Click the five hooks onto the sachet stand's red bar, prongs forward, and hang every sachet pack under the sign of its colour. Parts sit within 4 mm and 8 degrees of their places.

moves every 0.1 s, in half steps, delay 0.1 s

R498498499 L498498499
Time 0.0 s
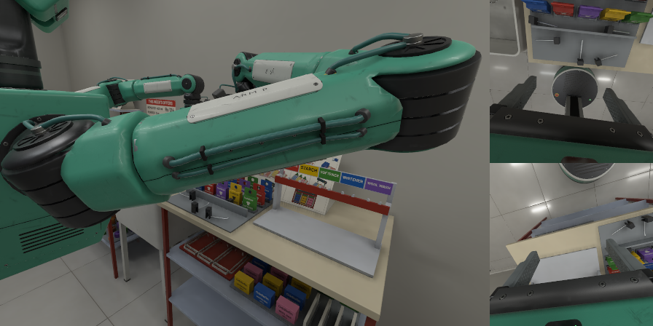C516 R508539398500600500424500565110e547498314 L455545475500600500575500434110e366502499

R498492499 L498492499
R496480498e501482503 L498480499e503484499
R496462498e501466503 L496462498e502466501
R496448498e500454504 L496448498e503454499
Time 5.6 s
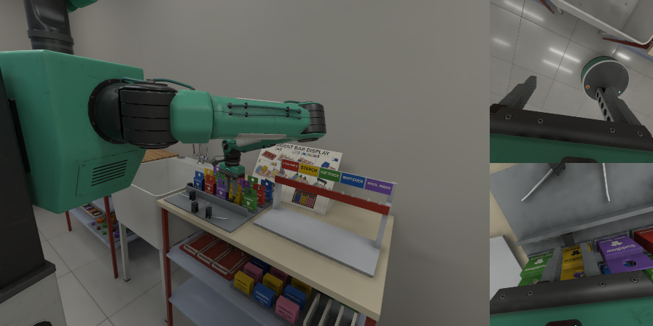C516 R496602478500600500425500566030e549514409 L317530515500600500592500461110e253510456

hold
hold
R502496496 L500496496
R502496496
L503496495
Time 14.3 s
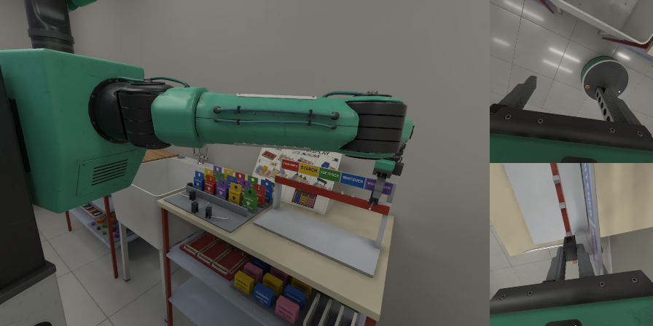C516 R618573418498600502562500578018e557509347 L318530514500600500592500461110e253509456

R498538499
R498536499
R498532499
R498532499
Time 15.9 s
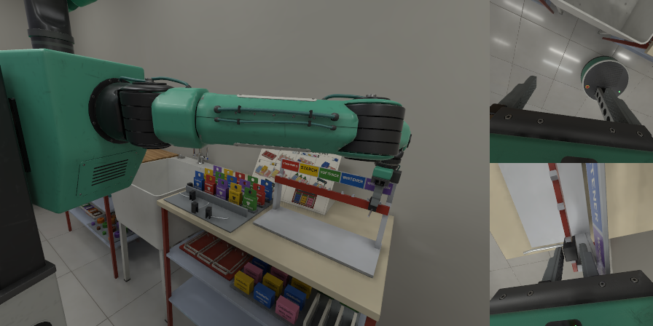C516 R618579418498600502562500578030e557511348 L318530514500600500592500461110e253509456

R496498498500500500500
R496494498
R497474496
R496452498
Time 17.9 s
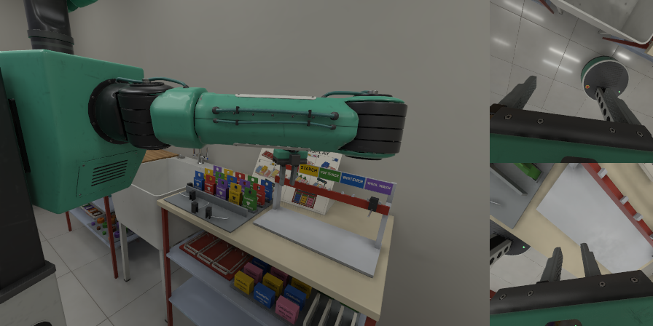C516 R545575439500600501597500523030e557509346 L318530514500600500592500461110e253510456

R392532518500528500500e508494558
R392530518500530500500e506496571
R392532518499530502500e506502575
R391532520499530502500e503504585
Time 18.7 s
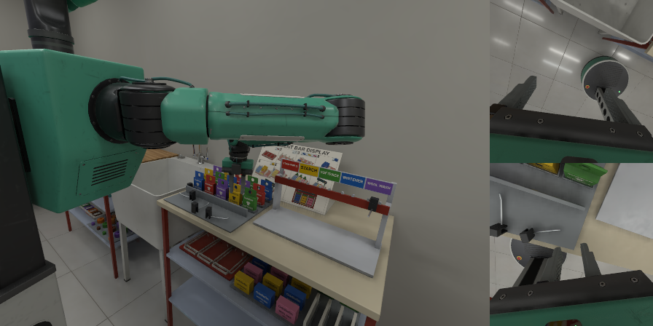C516 R503588448501600500599499485030e558510377 L318530515500600500592500461110e253509456

R401550521502506501500
R410548521
R428540517
R450528510
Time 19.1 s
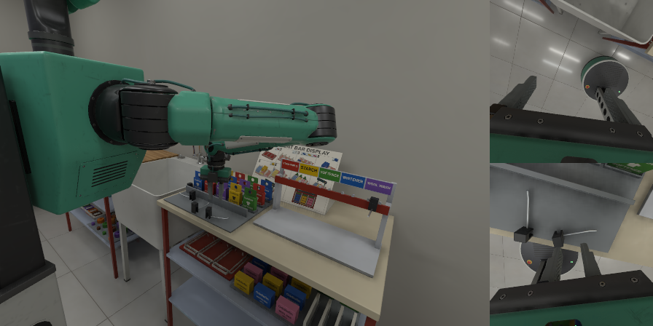C516 R480600453500600500598500479030e553515400 L318530515500600500592500461110e253510457

R476512503
hold
R501500498
hold
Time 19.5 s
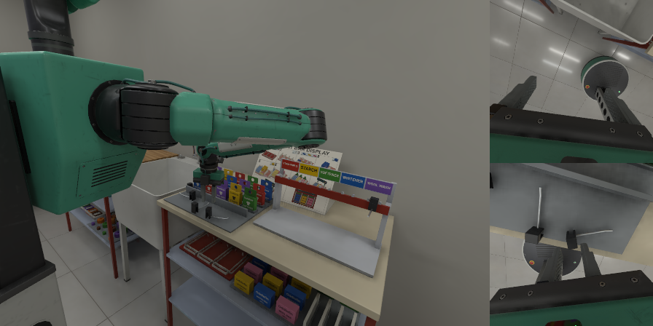C516 R475602454500600500598500479030e550518407 L318530514500600500592500461110e253510456

hold
hold
R502498496
R505498496
hold
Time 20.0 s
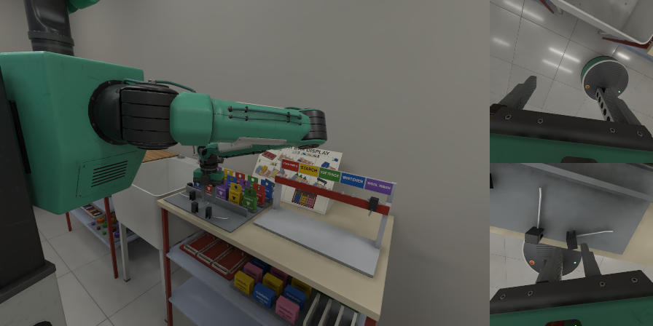C516 R475602454500600500598500479030e550519407 L318530514500600500592500461110e253510457

hold
hold
R500516496500502500500
R500532496
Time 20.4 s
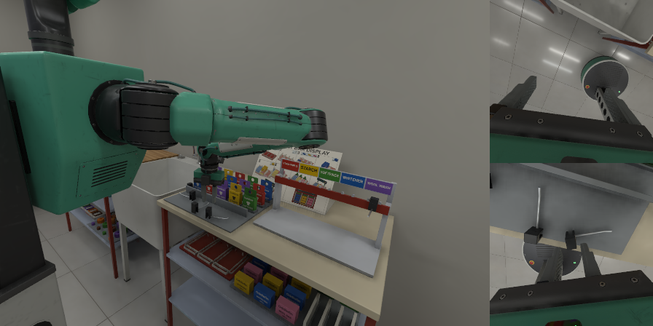C516 R475602454500600500598500479030e550519407 L318530514500600500592500461110e253510457

R500540496
R499536497e493516510
R499534497
R501528498
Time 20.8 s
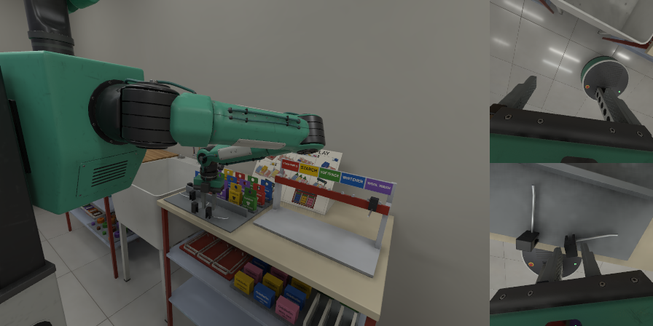C516 R475610454500600500598500478030e549522408 L318530514500600500592500461110e253510457

R501518498
R501504498500502500500
hold
R501498498500500500470
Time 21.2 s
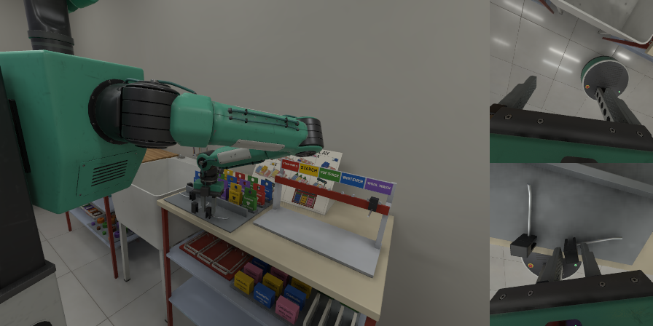C516 R475614454500600500597500478030e548524409 L318530514500600500592500461110e253510456

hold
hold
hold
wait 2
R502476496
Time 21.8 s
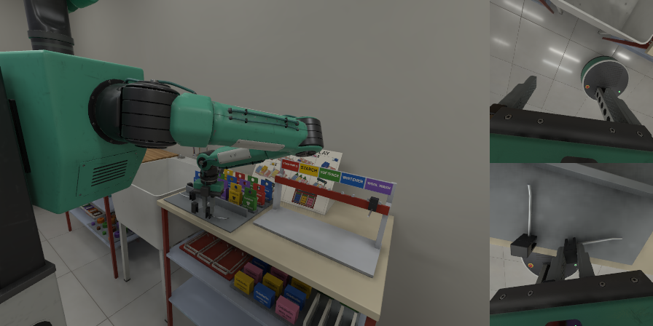C516 R475614454500600500598500478018e548524409 L318530514500600500592500461110e253510456

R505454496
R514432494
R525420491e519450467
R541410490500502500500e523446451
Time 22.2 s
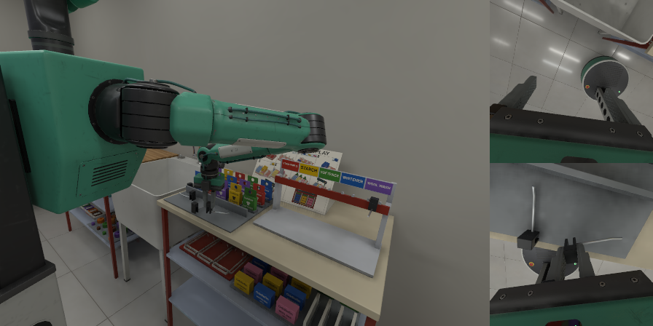C516 R476606453500600500598500478019e550520406 L318530515500600500592500461110e253510456

R559414486500510500500e526452432
R577430481500532500500e528464411
R594448479500556500500e524478402
R604464477500568500500e519492397
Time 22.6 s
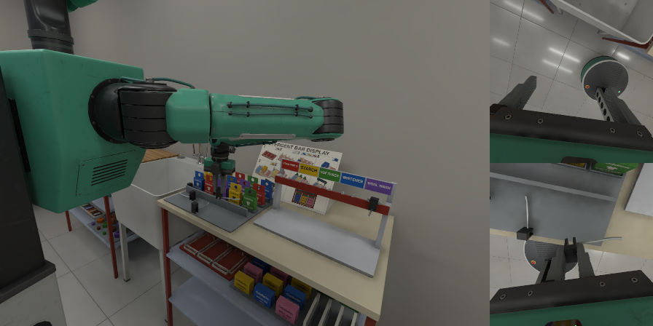C516 R488588451500600500595500468018e556510392 L318530515500600500592500461110e253509456

R607470476500570500500e514492399
R608472479500570500500
R606474478500568500500
R607474476500568500500
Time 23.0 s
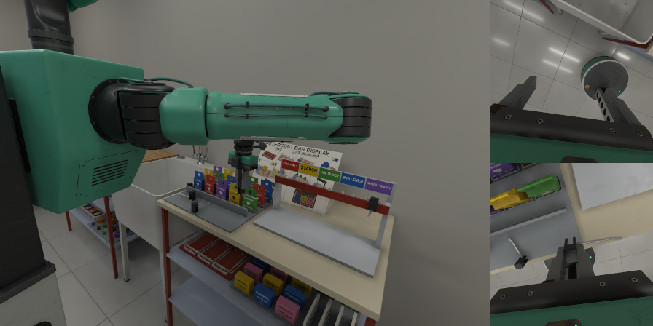C516 R507582448500600500573500431018e559508370 L318530514500600500592500461110e253509456

R607472476500568500500
R606472478498568499500
R608472479498568499500
R605472480500568500500
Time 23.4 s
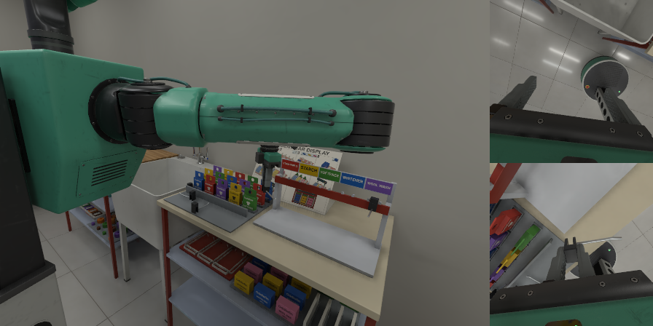C516 R532576443499600500525500403018e558509354 L318530514500600500592500461110e253509456

R606472478501568498500
R607470476501568498500
R606472478500568500500
R606474478500566500500
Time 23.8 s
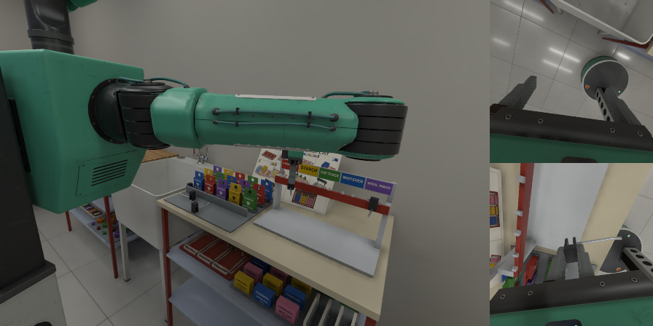C516 R554571438500600500476500403018e557510345 L318530514500600500592500461110e253509456

R608480479498560499500
R609488480498538499500
R608494482e503492513 Le501502503
R605500484501502498500
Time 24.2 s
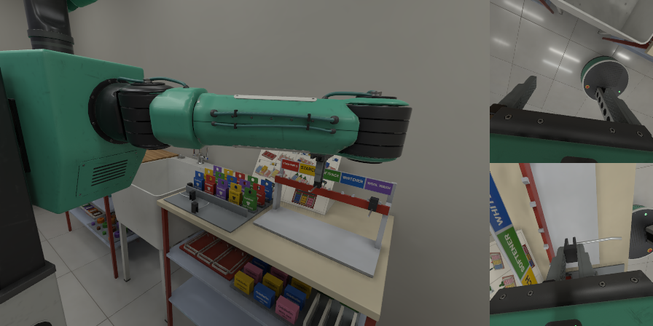C516 R577567434499600500439499421018e557510344 L318530514500600500592500461110e253509456

R602500485
R582504486
R556502491
R527500496
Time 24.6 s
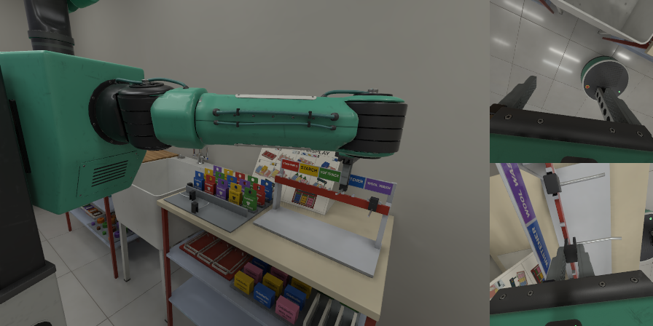C516 R598567431499600500438499422018e557509348 L318530514500600500592500461110e253510457

hold
hold
hold
hold
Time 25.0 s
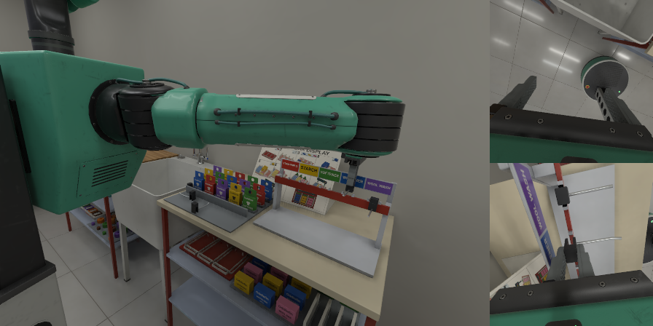C516 R601568431500600500438500421018e558509349 L318530514500600500592500461110e253510456

hold
hold
R496498498
hold
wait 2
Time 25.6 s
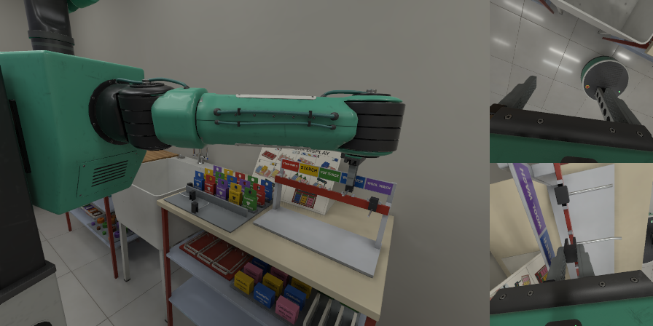C516 R601568431500600500439500421018e558509349 L318530514500600500592500461110e253510456

R498506499499500497500
R496516498497500496500
R496522498
R496522498
R499526497
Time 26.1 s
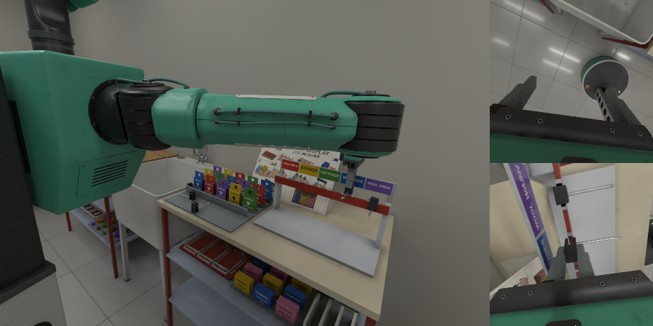C516 R601571431501600499439500421018e558509349 L318530514500600500592500461110e253510456

R499530497
R499532497
R498532499
R498530499
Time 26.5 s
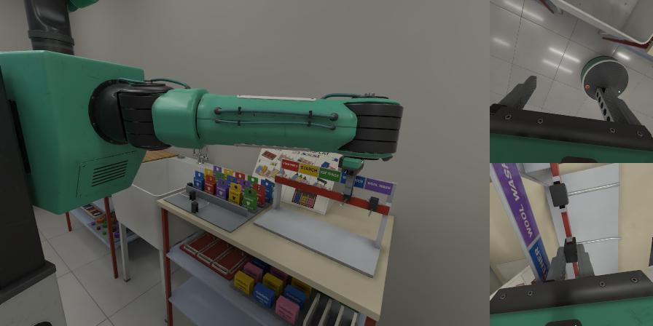C516 R601577431501600499439500421018e558510349 L318530514500600500592500461110e253510456

R499530497
R499530497
hold
hold
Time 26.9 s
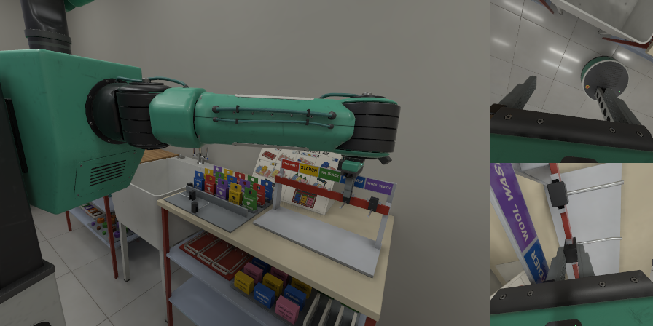C516 R601579431502600500438501421018e558511350 L317530514500600500592500461110e253510457

hold
R499514497
R499498497
R499496497
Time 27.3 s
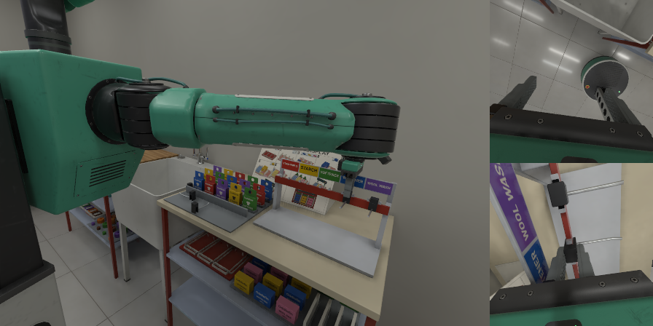C516 R601579431502600499438500421018e558511350 L317530514500600500592500461110e253510457

hold
hold
R498494499
R498494499500500500512
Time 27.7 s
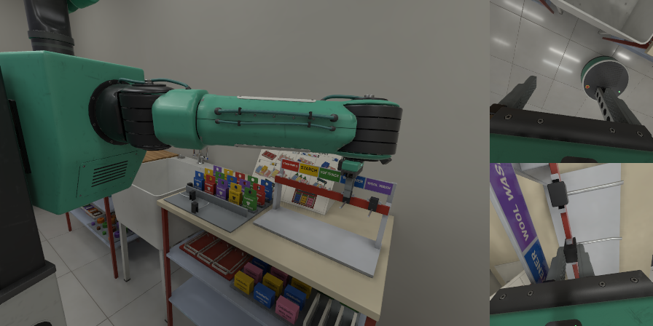C516 R601579431501600499439500421018e558511350 L318530514500600500592500461110e253510457

hold
hold
hold
R499496497
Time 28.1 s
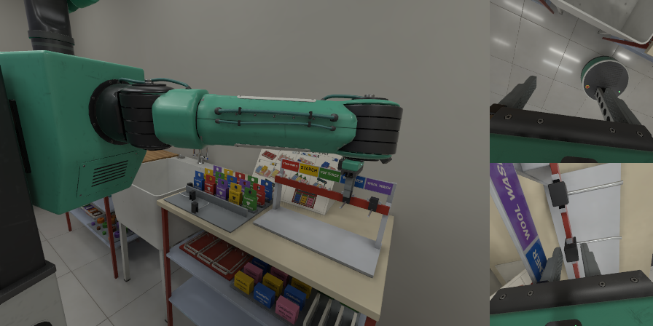C516 R601578431501600499438500421030e558511349 L318530514500600500592500461110e253510456

R499476497
R496454498501498498500
R479446505501492498500
R457452514500486500500e498488499
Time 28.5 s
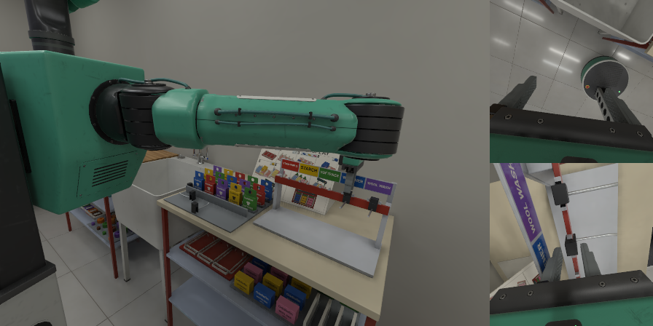C516 R600572431502600499439501421030e558510349 L318530514500600500592500461110e253510456

R428472526500474500500e500486504
R406488537500466500500
R394498540500462500500
R389498541499460502500
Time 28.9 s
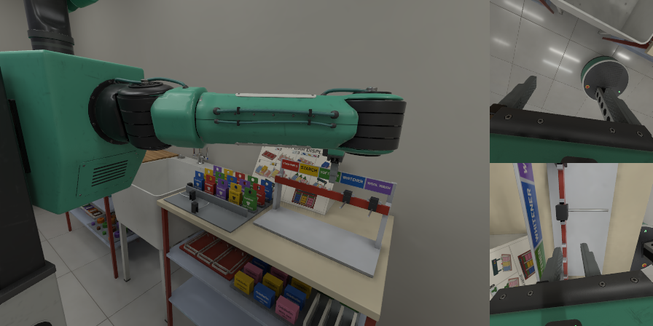C516 R585567437502600500456501410030e557508348 L318530514500600500592500461110e253510456

R389498541499460502500
R390496542499460502500
R390500542500460500500
R390502542502460501500e504490549
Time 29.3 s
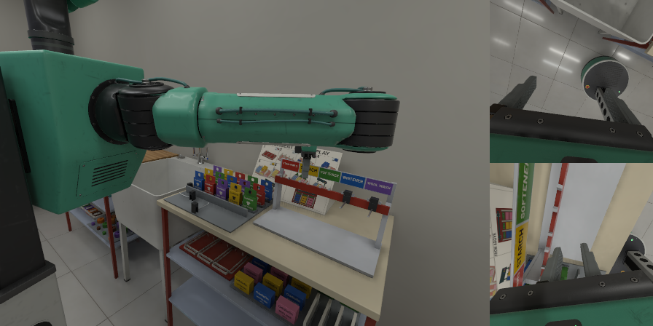C516 R562567446502600499483500401030e558508353 L318530514500600500592500461110e253510456

R390508542501460503500e504488554
R393514541501460503500
R391522541499458502500
R396526541500460500500
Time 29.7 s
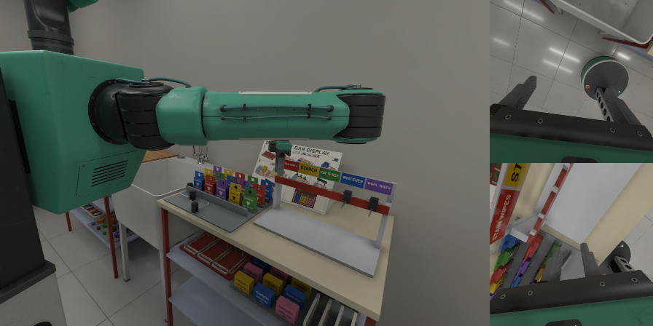C516 R539570456501600500513500401030e559506364 L318530514500600500592500461110e253510456

R395530542500460500500
R395532542499460502500e492496586
R396530541501460503500
R397528542502460501500
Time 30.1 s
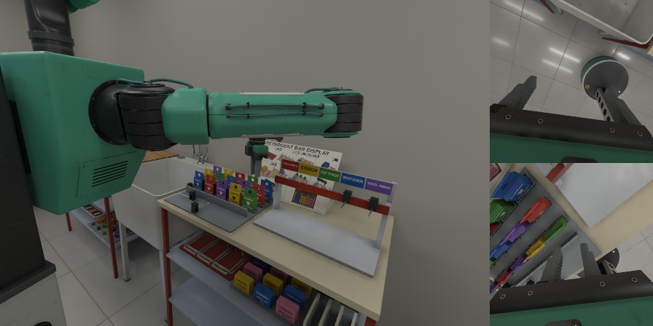C516 R517576465501600500541499409030e558506380 L318530514500600500592500461110e253510457

R397528542500460500500
R397530539500462500500
R396530541501460503500e464510601
R397530542501460503500 Le502494501
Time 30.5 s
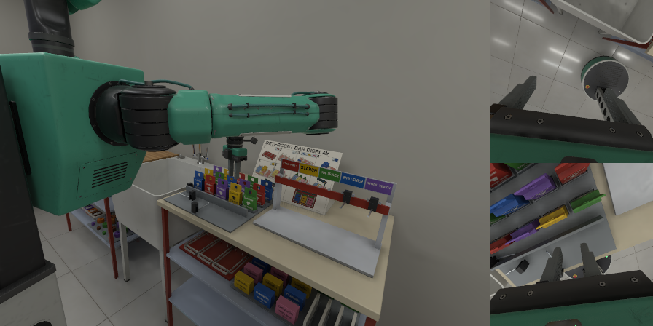C516 R496583474501600500565499424030e553508400 L318530514500600500592500461110e253510457

R397532542502460501500e448514601
R397536539500462500500
R400532541500474500500
R404542538500488500500
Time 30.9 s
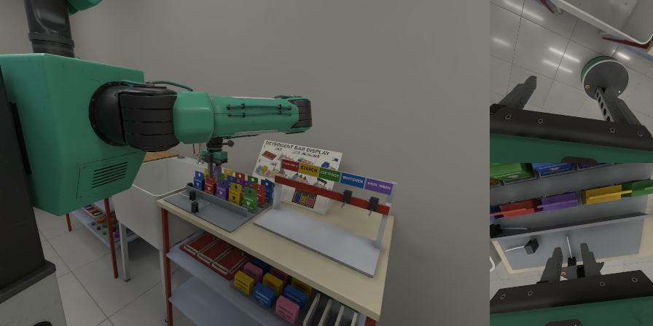C516 R474590483500600500584499445030e542511421 L318530515500600500592500461110e253511457

R405548536502496501500
R410548535
R430538527
R450526519
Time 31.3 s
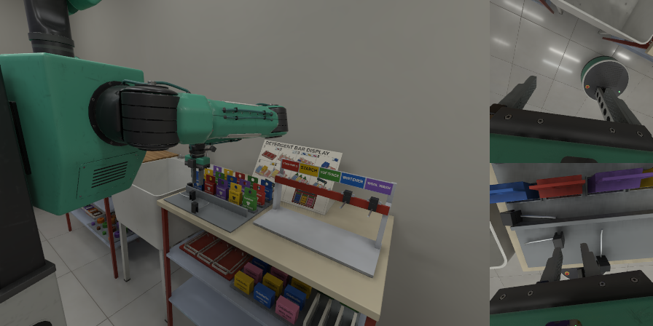C516 R454600491500600500585500448030e529518437 L318530514500600500592500461110e253511457

R476512508
hold
hold
hold
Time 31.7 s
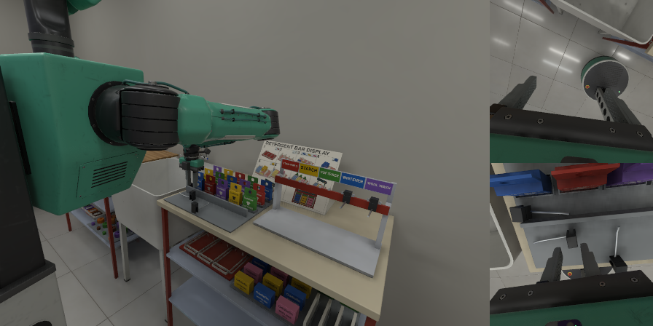C516 R450602493500600500585500448030e523521442 L318530514500600500592500461110e253510457

hold
hold
R503498499
R504498497
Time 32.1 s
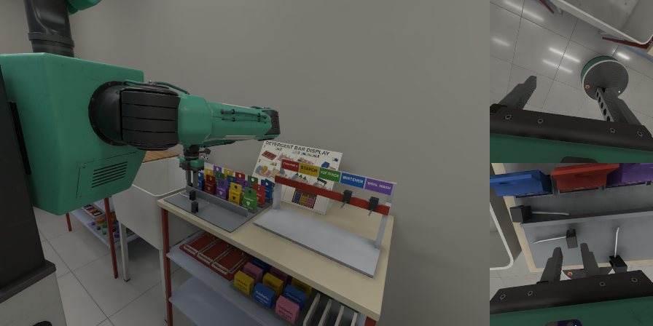C516 R450602493500600500585500448030e523521442 L318530515500600500592500461110e253510457

hold
hold
hold
R501516498500498500500e494506503
R502534496e491516504
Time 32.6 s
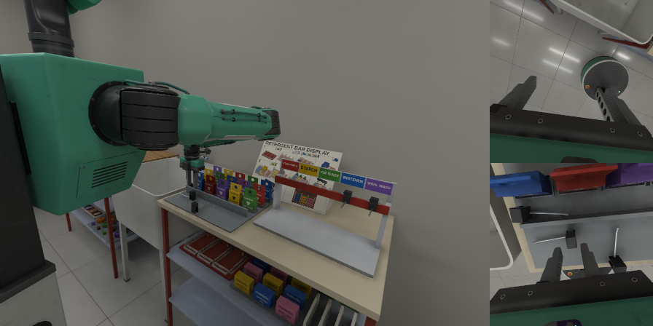C516 R450602493500600500585500448030e523521442 L318530514500600500592500461110e253510457

R502542496500498500500e491520504
R500538496500498500500
R499532497
R501528498
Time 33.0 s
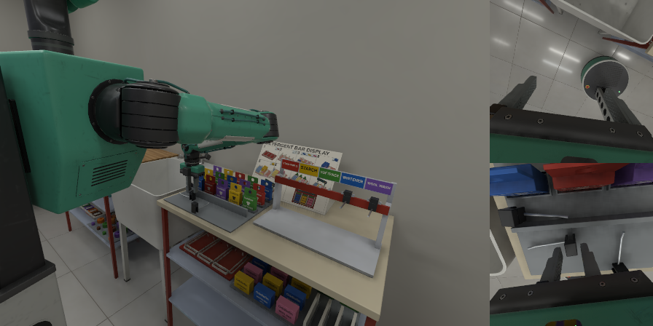C516 R450610493500600500586500449030e522524442 L318530514500600500592500461110e253510456

R501518498
hold
hold
R502498496500500500470
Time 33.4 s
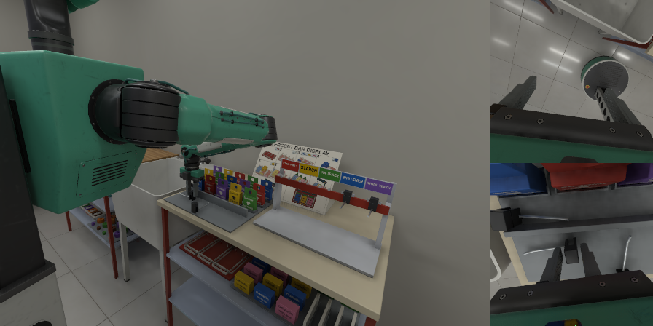C516 R450614493500600500586500449030e521527443 L318530514500600500592500461110e253510456

hold
hold
hold
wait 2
R502476496
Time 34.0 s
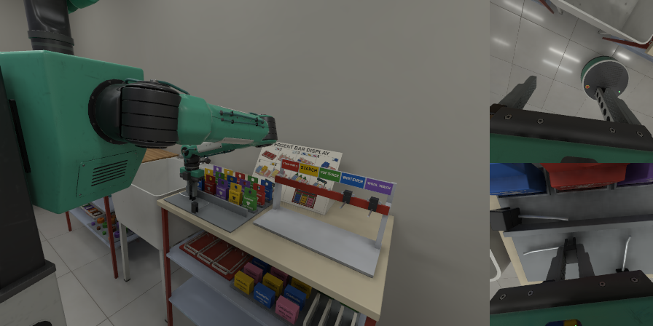C516 R450614493500600500586500449018e521527443 L318530514500600500592500461110e253510456

R505452496
R515428492
R528416485
R545410478500498500500
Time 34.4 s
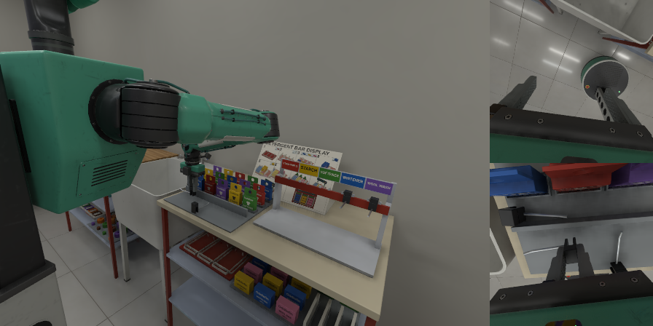C516 R451608492500600500586500449018e524522441 L318530515500600500592500461110e253510456

R561414473500492500500
R579432464500478500500e558456440
R593450460499462502500e560464427
R602466456500454500500e560474419
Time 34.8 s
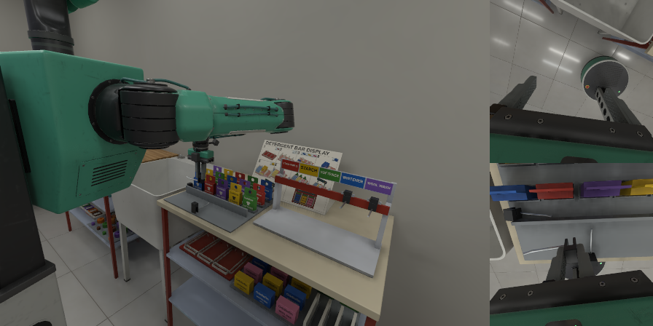C516 R463589487500600501590500455018e534512431 L318530514500600500592500461110e253510456

R603472454500454500500e559482411
R602472456498456499500 Le501494503
R604474455498454499500
R603478454500454500500
